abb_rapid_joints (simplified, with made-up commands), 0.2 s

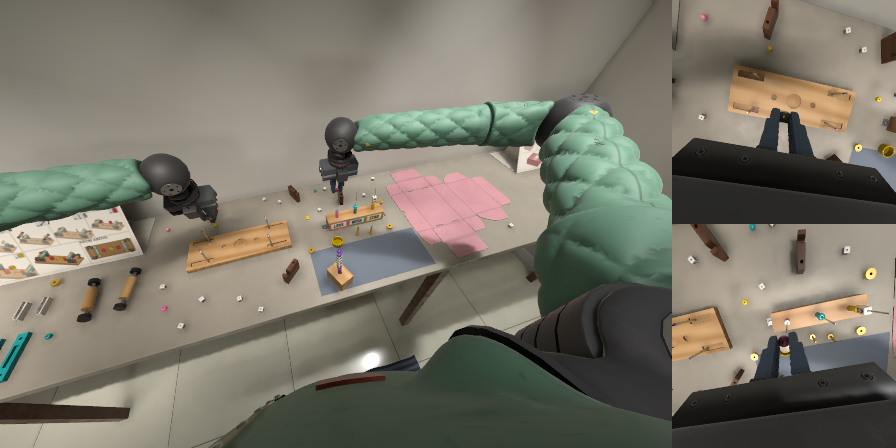R joints 88 52 -98 119 -104 79 -112, 699 -205 196, 16 1 -99, 1 -100 -1, 15. L joints 94 54 -105 125 66 -74 76, 687 204 204, 33 0 -95, -1 -100 0, 13. Torso joints 720. Base. Head -17 49. Camera 138 -25 696, 62 -20 -76, -30 -95 0
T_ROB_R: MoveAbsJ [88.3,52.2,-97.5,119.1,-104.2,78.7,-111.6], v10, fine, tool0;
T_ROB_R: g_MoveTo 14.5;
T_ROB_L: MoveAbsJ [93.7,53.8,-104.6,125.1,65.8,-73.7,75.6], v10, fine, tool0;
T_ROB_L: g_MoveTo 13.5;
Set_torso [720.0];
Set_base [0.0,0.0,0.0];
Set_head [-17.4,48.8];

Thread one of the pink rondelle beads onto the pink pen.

T_ROB_R: MoveAbsJ [88.4,52.5,-97.5,118.9,-104.2,78.8,-112.1], v40, fine, tool0;
T_ROB_R: g_MoveTo 8.6;
T_ROB_L: MoveAbsJ [93.9,53.1,-104.3,125.1,66.2,-74.3,76.4], v50, fine, tool0;
T_ROB_L: g_MoveTo 8.5;
Set_torso [718.8];
